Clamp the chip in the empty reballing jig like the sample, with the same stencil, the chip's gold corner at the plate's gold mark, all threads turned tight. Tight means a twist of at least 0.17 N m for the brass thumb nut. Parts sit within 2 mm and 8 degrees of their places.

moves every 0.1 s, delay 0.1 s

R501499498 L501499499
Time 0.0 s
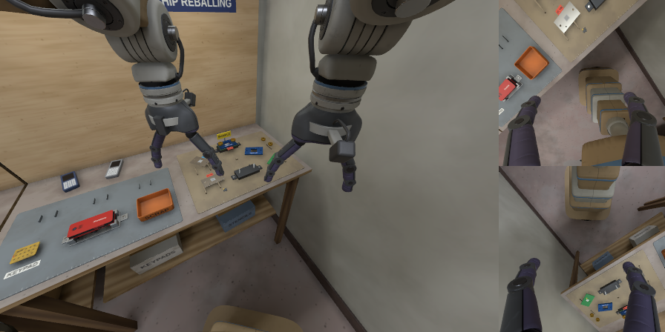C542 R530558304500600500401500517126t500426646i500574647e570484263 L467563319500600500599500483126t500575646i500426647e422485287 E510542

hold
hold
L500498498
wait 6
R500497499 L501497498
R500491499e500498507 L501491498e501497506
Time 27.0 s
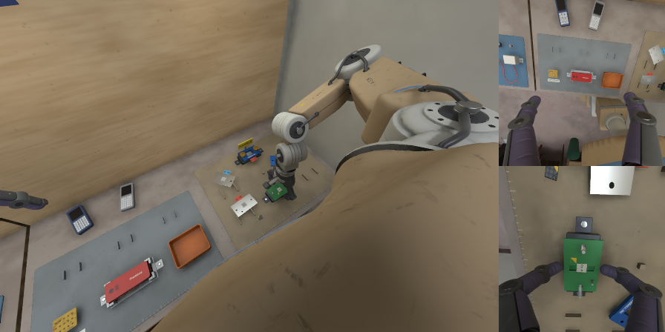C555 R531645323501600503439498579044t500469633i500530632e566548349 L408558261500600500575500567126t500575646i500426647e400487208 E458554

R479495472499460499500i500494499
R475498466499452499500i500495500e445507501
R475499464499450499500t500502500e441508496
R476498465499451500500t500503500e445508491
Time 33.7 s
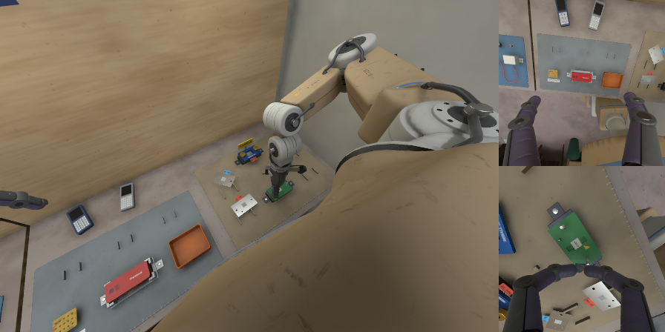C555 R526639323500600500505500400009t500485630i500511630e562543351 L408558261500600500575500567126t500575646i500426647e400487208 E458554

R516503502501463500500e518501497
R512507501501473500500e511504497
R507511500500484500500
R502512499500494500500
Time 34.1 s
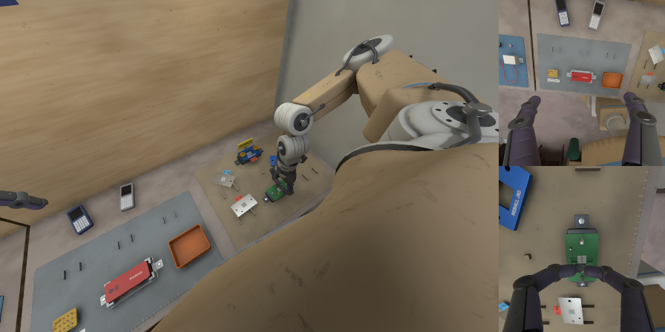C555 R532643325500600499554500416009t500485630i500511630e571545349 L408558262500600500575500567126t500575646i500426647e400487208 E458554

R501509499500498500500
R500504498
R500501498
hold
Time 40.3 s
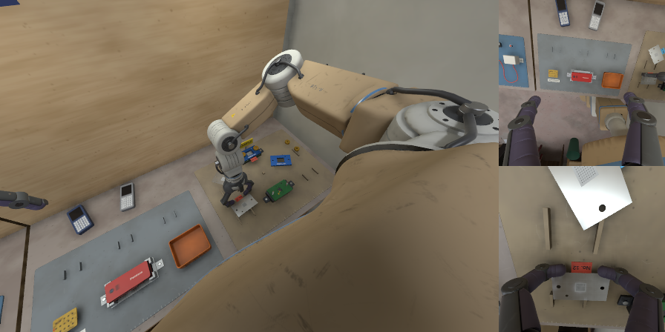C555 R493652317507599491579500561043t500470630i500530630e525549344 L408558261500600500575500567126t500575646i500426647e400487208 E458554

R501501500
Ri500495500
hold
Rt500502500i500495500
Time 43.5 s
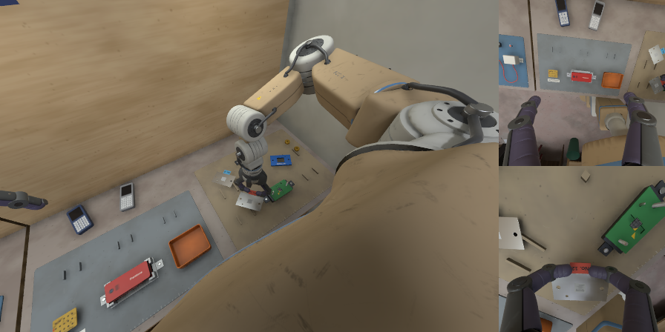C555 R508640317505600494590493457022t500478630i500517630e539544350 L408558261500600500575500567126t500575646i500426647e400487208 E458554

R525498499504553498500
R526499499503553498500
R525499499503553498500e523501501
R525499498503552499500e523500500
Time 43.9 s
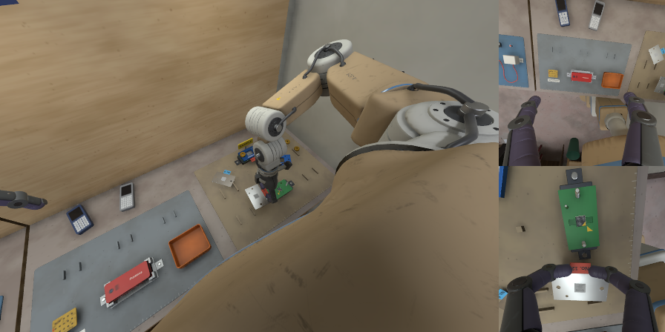C555 R519640317503600496531495405022t500478630i500517630e551546351 L408558261500600500575500567126t500575646i500426647e400487208 E458554

R525499498503552499500e525500500
R526499498502554499500e528500498
R525498498502552500500e528500496
R523498498502549500500e528500496
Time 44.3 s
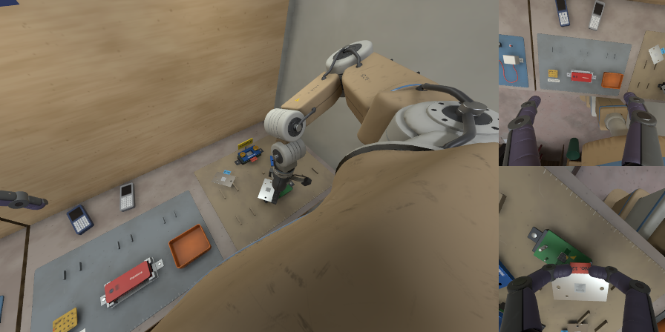C555 R530640317502600498454499411022t500478630i500517630e562547350 L408558261500600500575500567126t500575646i500426647e400487208 E458554

R518500499502539500500e521501496
R512501499501527500500e515500497
R506502499501514500500
R502502499t500503498
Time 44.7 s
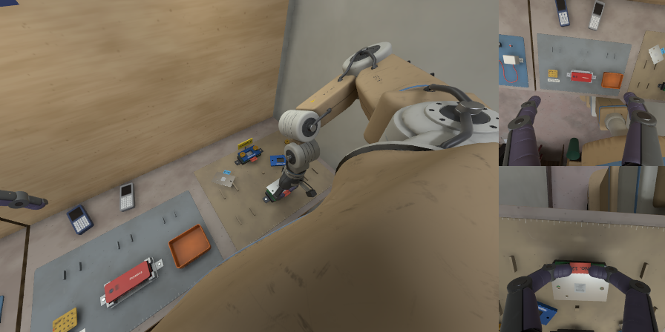C555 R537641317501600500415500447022t500478630i500517630e572547348 L408558262500600500575500567126t500575646i500426647e400487208 E458554

R500501498
hold
hold
R500498499500500500500
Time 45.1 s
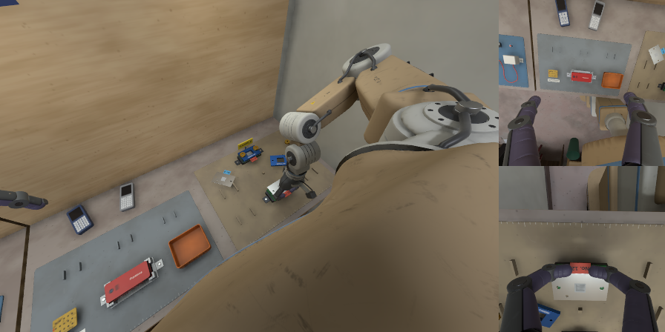C555 R537641317501600500415501447022t500478630i500517630e572547348 L408558262500600500575500567126t500575646i500426647e400487208 E458554

hold
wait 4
R499499498
hold
hold
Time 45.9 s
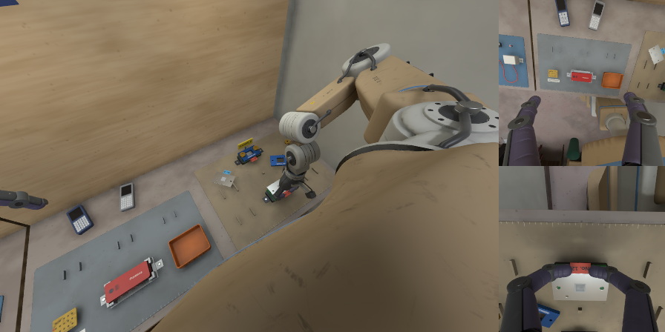C555 R536641317501600500415501447022t500478630i500517630e572547348 L408558262500600500575500567126t500575646i500426647e400487208 E458554

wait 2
R500500499501500501500
R500501499
R501501499
R500502499
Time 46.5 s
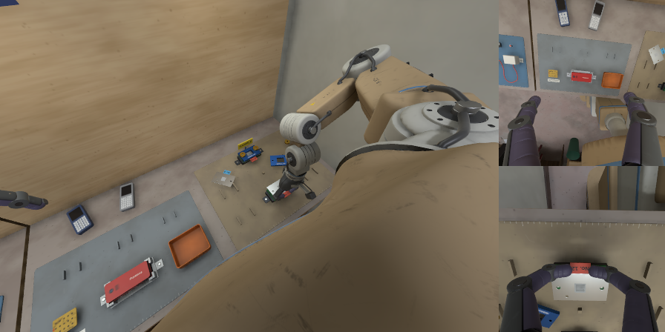C555 R536642317500600500415500447022t500478630i500517630e572548348 L408558262500600500575500567126t500575646i500426647e400487208 E458554

R500502498
hold
R500499499
hold
hold
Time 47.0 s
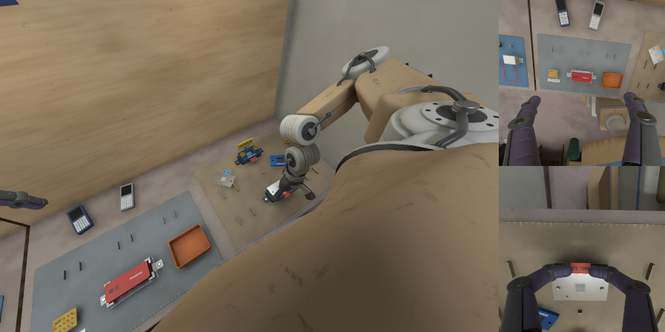C555 R537643317500600500415500447022t500478630i500517630e572549348 L408558262500600500575500567126t500575646i500426647e400487208 E458554

R500500498
R500502498
R500504499
R500505499
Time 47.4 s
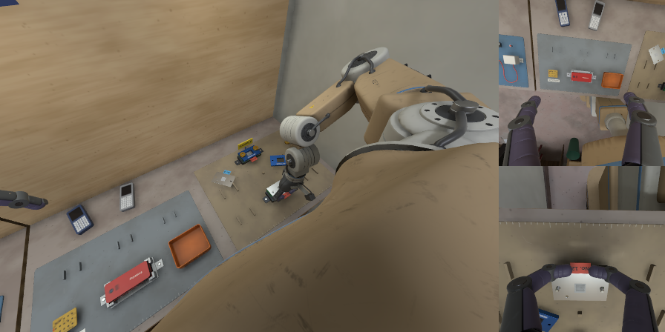C555 R536645317500600500415500447022t500478630i500517630e572550348 L408558262500600500575500567126t500575646i500426647e400487208 E458554

R500505499
R500504499
R500502499
R500501499t500502499i500497499
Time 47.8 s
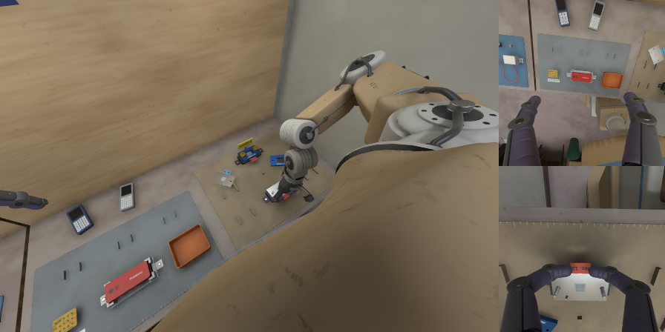C555 R536647317500600500415500447022t500478630i500517630e572551348 L408558262500600500575500567126t500575646i500426647e400487208 E458554

Rt500501500i500499500
Rt500499500i500501500
Rt500497500i500504500
Rt500494500i500506500
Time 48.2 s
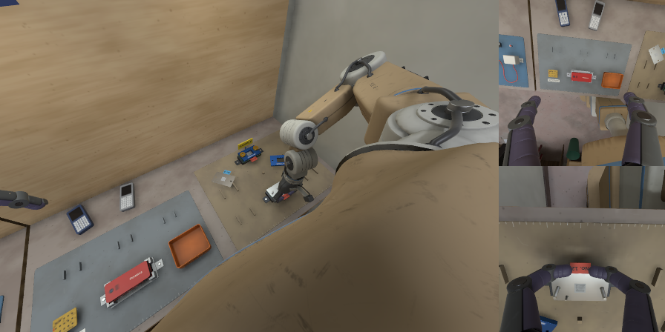C555 R536647317500600500415500447024t500477630i500518630e572551347 L408558262500600500575500567126t500575646i500426647e400487208 E458554

Rt500491501i500511500
Rt500495500
hold
Rt500501500
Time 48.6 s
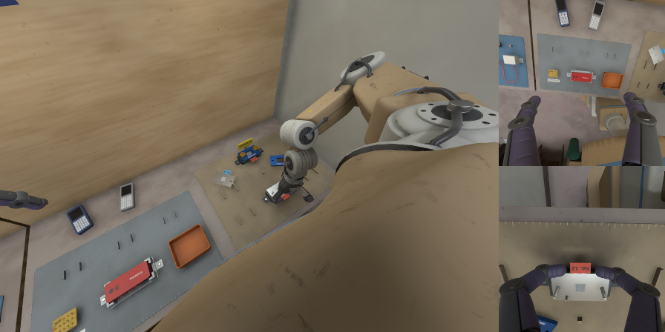C555 R536647317500600500415500447041t500470630i500527630e572551347 L408558262500600500575500567126t500575646i500426647e400487208 E458554

hold
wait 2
R500496498
R500492499t500496501i500506504
R500486502500498500500t500492506i500508507
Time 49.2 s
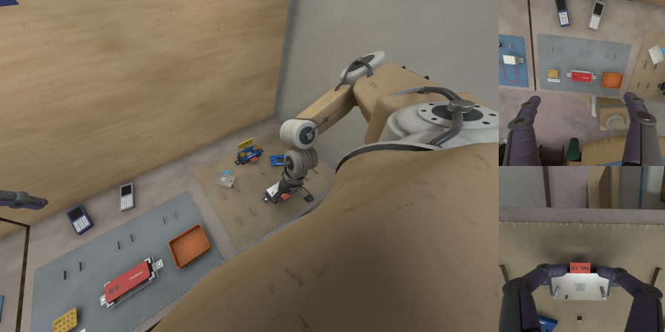C555 R536646317500600500415500447041t500471630i500529630e572551347 L408558262500600500575500567126t500575646i500426647e400487208 E458554

R500481507500495499500
R500484518501487499500
R500490531501479498500
R500495542501472497500
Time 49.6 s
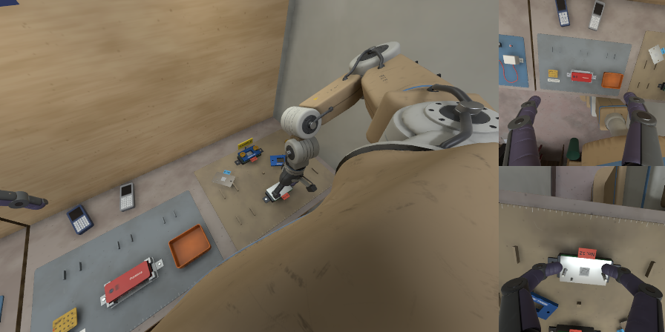C555 R537640323501600501424501435057t500463636i500537637e575546348 L408558262500600500575500567126t500575646i500426647e400487208 E458554

R501498549501468496500
R501498552501466496500e500491501
R500498551501465496500e494491503
R500498548501467497500
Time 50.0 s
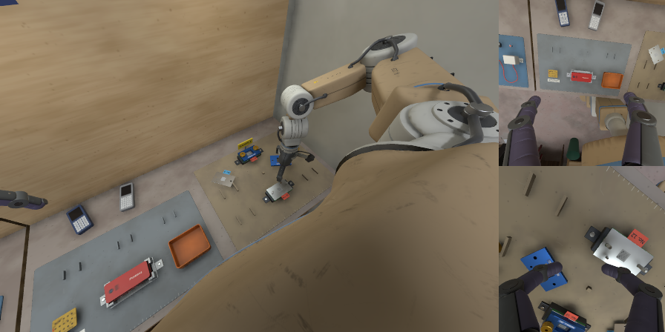C555 R537640345505600503462505407057t500463636i500537637e578542347 L408558262500600500575500567126t500575646i500426647e400487208 E458554

R500499541500472497500
R501502529501480497500
R500504516501488498500
R500505505
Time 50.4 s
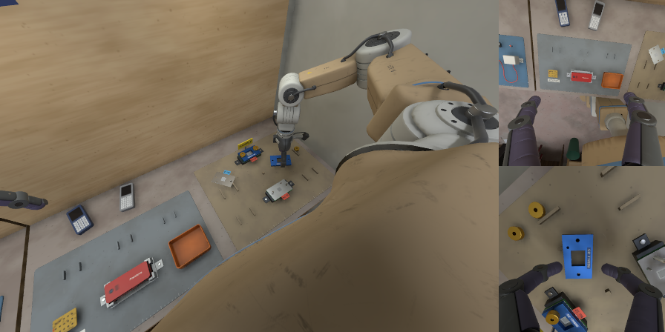C555 R537641362508600505499505400057t500463636i500537637e574541348 L408558261500600500575500567126t500575646i500426647e400487207 E458554

R500504500501498500500
R500502499
hold
hold
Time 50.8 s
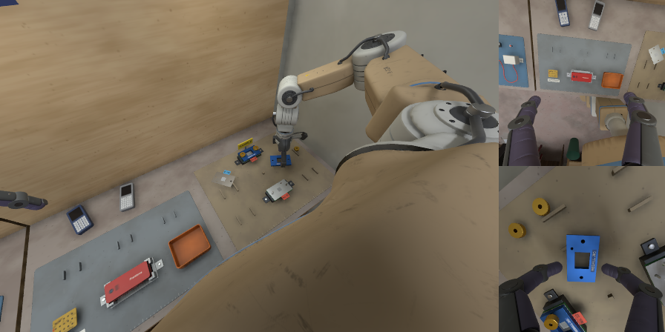C555 R537643362508600505501505400057t500463636i500537637e574542348 L408558261500600500575500567126t500575646i500426647e400487208 E458554

hold
R500498498
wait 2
R500499499
R501501499
R501505499
R501508499
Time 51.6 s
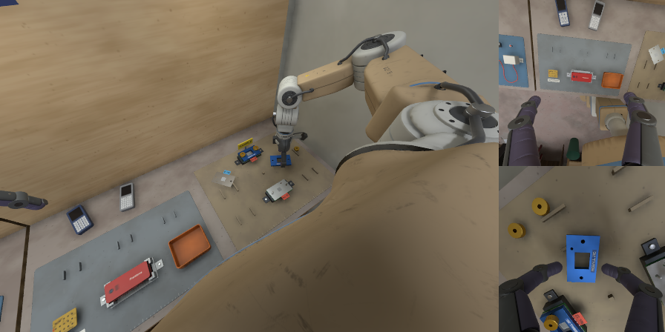C555 R537644362508600505501505400057t500463636i500537637e573542348 L408558261500600500575500567126t500575646i500426647e400487208 E458554

R501509499
R501508499
R500506498
R500502499t500502498i500495493
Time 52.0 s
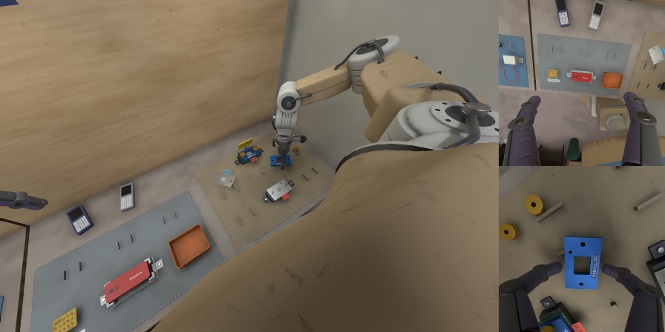C555 R538648362508600505501505400057t500463636i500537637e573544348 L408558261500600500575500567126t500575646i500426647e400487208 E458554

R500500499t500505494
R500500499i500495495
R500500499i500496498
Ri500499500
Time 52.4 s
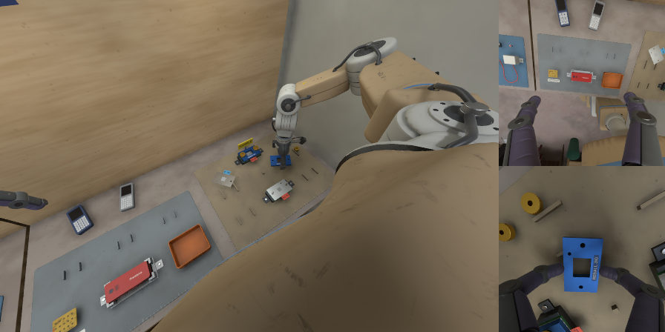C555 R538649363508600505501505400048t500467631i500532631e572545348 L408558261500600500575500567126t500575646i500426647e400487208 E458554

R500499498t500502502i500496499
Rt500501504i500494499
Rt500502501i500493498
Ri500494499
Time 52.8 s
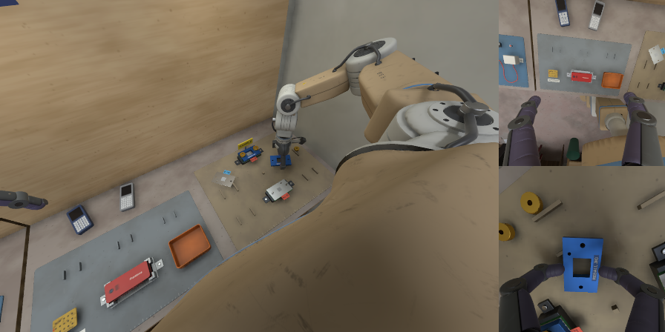C555 R537649363508600506501506400047t500467632i500531630e572545348 L408558261500600500575500567126t500575646i500426647e400487208 E458554

Rt500503499
hold
hold
R500497499
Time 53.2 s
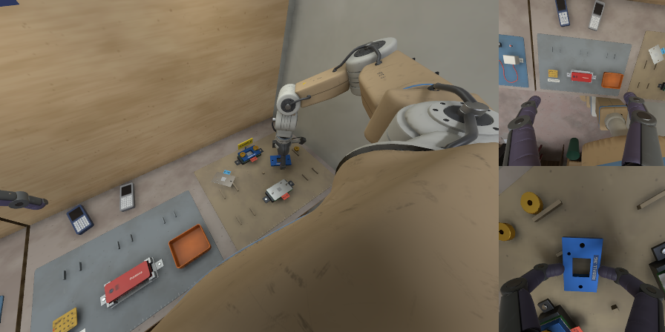C555 R537649363508600506501506400046t500467632i500530630e572545349 L408558262500600500575500567126t500575646i500426647e400487208 E458554

R500494499
R500486498t500504499i500494499
R500477494499498501500t500505497i500494498
R498474481499492501500t500506497i500493498
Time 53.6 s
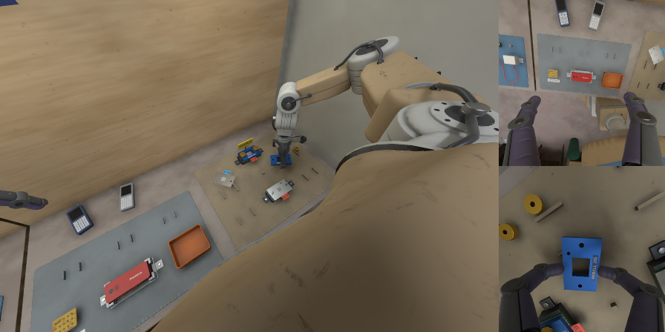C555 R538646362508600506501505400046t500467633i500529631e573544348 L408558261500600500575500567126t500575646i500426647e400487207 E458554

R496476468498487502500i500491498
R494484456498482503500t500507497i500490497
R493492446498477504500i500489496e504497499
R492497443498476504500t500508497i500488496
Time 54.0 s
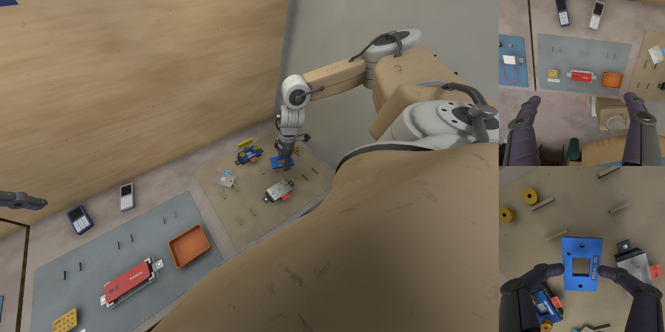C555 R535637347503600505524504403046t500467632i500530631e579540347 L408558261500600500575500567126t500575646i500426647e400487208 E458554

R493498446498477504500i500487495
R495499457498482503500t500509496i500486495
R496500472498488502500
R498502484499493501500t500510496i500485494
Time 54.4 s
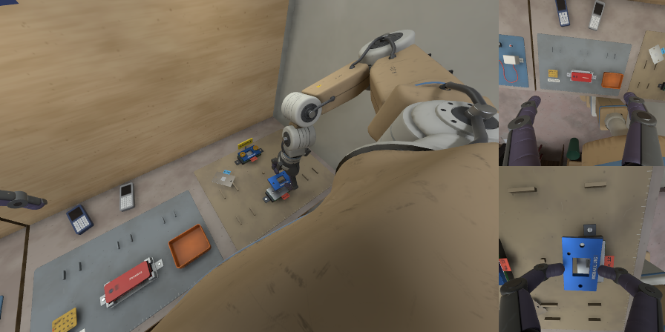C555 R533637328497600503550504413046t500467632i500530631e576541348 L408558261500600500575500567126t500575646i500426647e400487208 E458554

R500503494
hold
hold
hold
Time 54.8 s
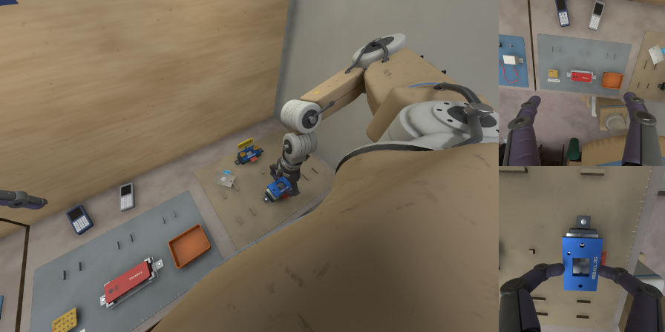C555 R532638324496600502555504417046t500467632i500530631e575543348 L408558262500600500575500567126t500575646i500426647e400487208 E458554

hold
hold
R499499499498500499500
R499500499
R500501499498500499500
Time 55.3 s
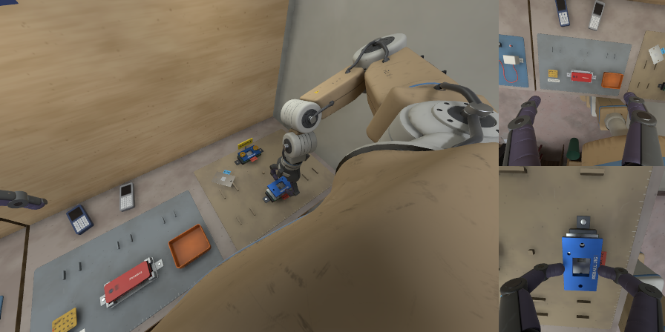C555 R532638325496600501555502416046t500467632i500530631e575543348 L408558262500600500575500567126t500575646i500426647e400487208 E458554

R500503499
R500503499
R500503499
hold
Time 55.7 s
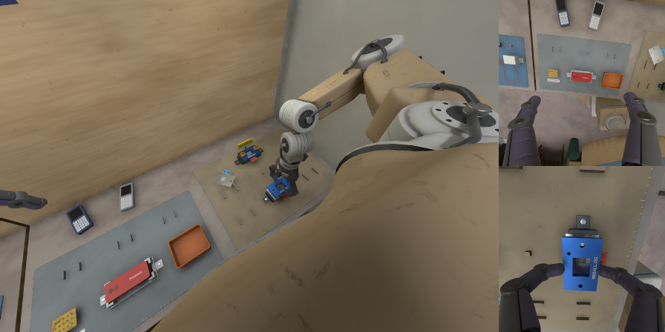C555 R532640325497600499555500416046t500467632i500530631e575544348 L408558261500600500575500567126t500575646i500426647e400487208 E458554

hold
hold
R500500498
R500502498
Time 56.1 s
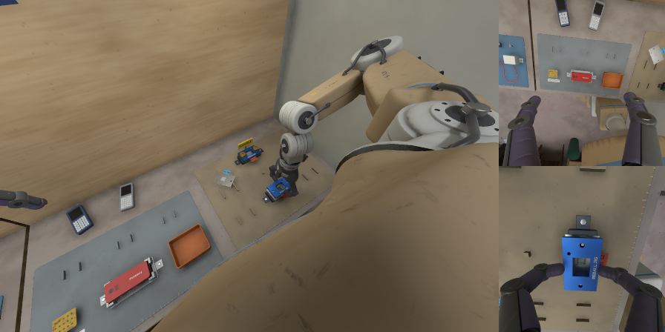C555 R532641325497600499555500416046t500467632i500530631e575544348 L408558261500600500575500567126t500575646i500426647e400487208 E458554

R500503499
R500504499
R500504499
R500503499
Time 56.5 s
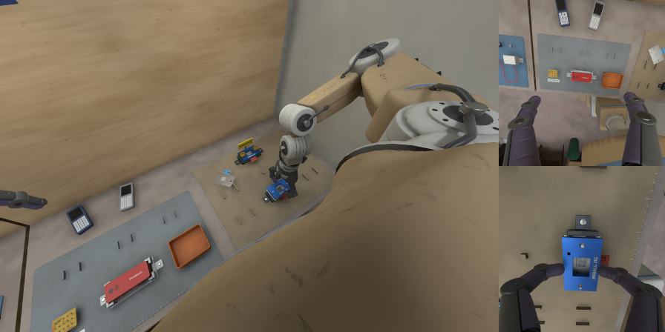C555 R532643325497600499555500416046t500467632i500530631e574545348 L408558261500600500575500567126t500575646i500426647e400487208 E458554

R500502498
R500501498t500508497i500488496
Rt500503499i500496499
R500499499t500499502i500501500
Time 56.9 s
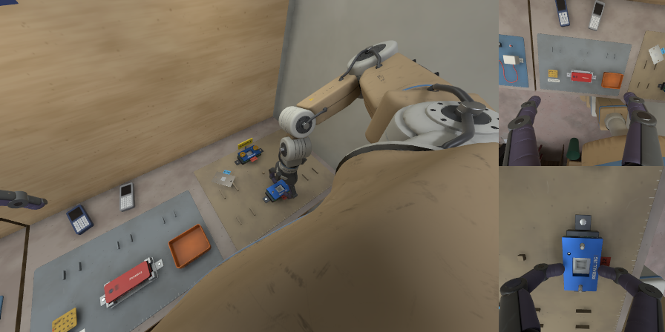C555 R532644325497600499555500416046t500467632i500530631e574546348 L408558261500600500575500567126t500575646i500426647e400487208 E458554

Rt500496505i500503501
Rt500495507i500505503
hold
Rt500500499i500504504
Rt500502497
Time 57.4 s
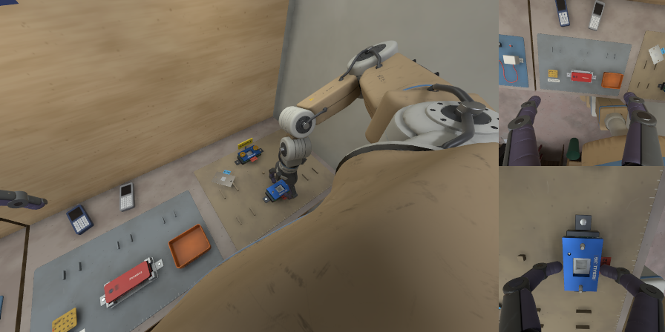C555 R532645325497600499555500416055t500463638i500534634e574546348 L408558262500600500575500567126t500575646i500426647e400487208 E458554

hold
Rt500499499
Rt500499500
hold
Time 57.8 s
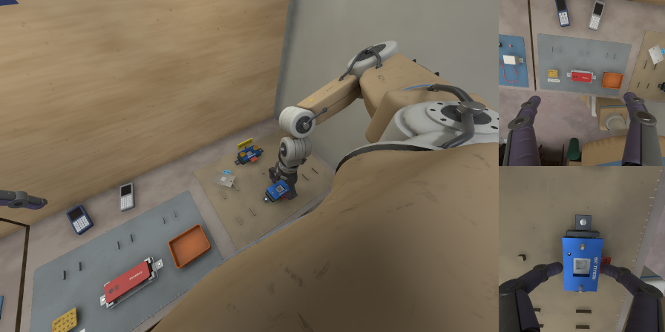C555 R532645325497600499555500416056t500464635i500537636e574546348 L408558262500600500575500567126t500575646i500426647e400487208 E458554

hold
R500495499
R500491499500500499500
R499484498
R499479498501500498500
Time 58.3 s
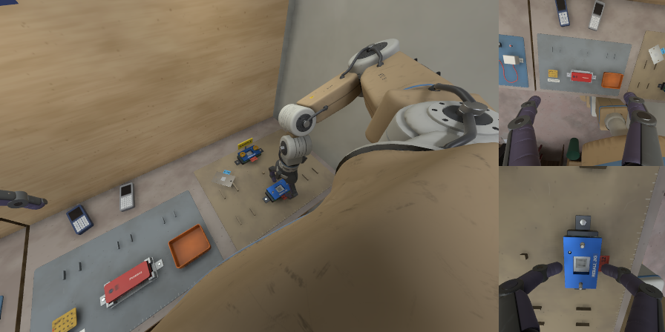C555 R532642325498600499555500416056t500464635i500537637e574545348 L408558261500600500575500567126t500575646i500426647e400487208 E458554

R500483499
R500489499501500499500
hold
hold
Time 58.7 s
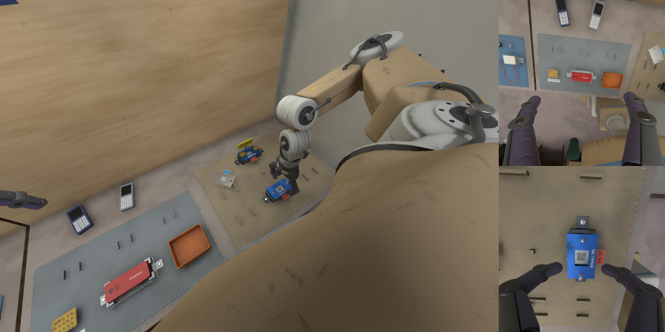C555 R532636325499600500555500416056t500464635i500537637e573542349 L408558262500600500575500567126t500575646i500426647e400487208 E458554

hold
R500498499t500498502i500501501
Rt500489507i500510506
Rt500480511i500523511
Rt500472509i500527509
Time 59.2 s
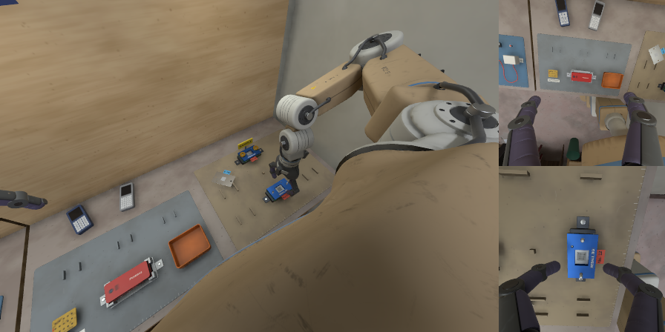C555 R532636325500600500555500416070t500456640i500543641e573542349 L408558262500600500575500567126t500575646i500426647e400487208 E458554

Rt500476504i500523504
Ri500516500
Rt500492498
hold
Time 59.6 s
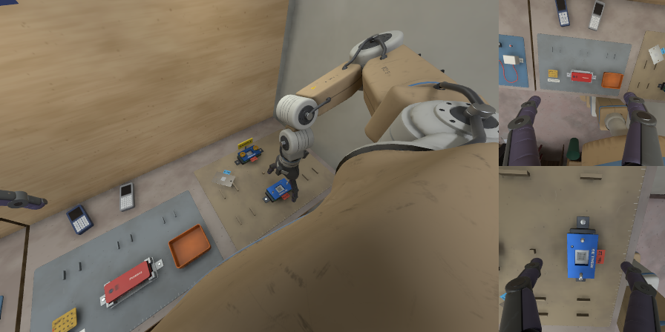C555 R532636325500600500555500416126t500429647i500572647e573542349 L408558262500600500575500567126t500575646i500426647e400487208 E458554

hold
Rt500499500
R501499499t500506501i500492500
R502499502t500514501i500488500
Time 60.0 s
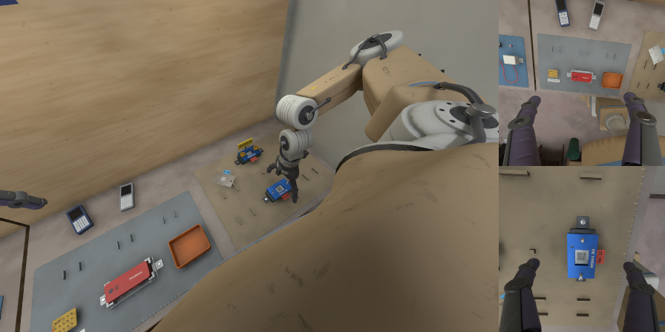C555 R532636325500600500555500416126t500427646i500572647e573542349 L408558262500600500575500567126t500575646i500426647e400487208 E458554

R505498509500498500500i500489499
R511498522500495500500t500509499i500490499
R517499535500493500500t500505499i500489499
R522499544500492500500t500504500i500488500
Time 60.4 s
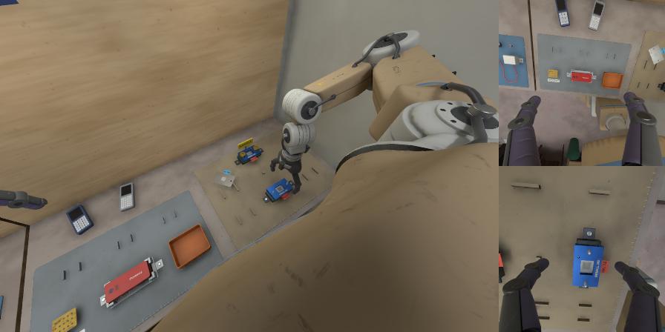C555 R536636332500600499559500419102t500441646i500559646e579541347 L408558261500600500575500567126t500575646i500426647e400487208 E458554

R524498549501491500500t500505500i500487500
R524498550501491499500t500507500i500487500e516495492
R525498551501491499500t500508500i500487500e506495497
R524499550501490500500t500508500i500488500e502496499
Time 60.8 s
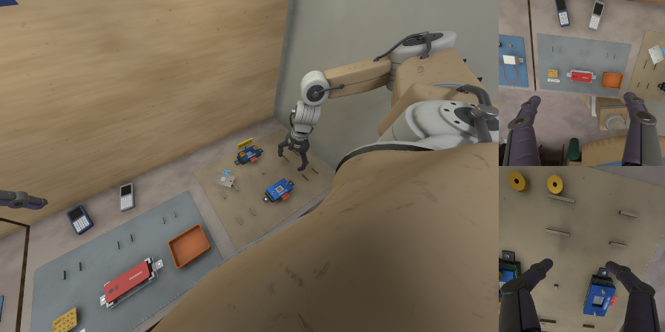C555 R546636354500600499569499428079t500448646i500543646e589539342 L408558262500600500575500567126t500575646i500426647e400487208 E458554

R524499549501490500500t500508500i500488500
R522499544501491499500t500508500i500489500
R518501538502493500500t500508500i500495500
R511506522502496500500t500511500i500496500
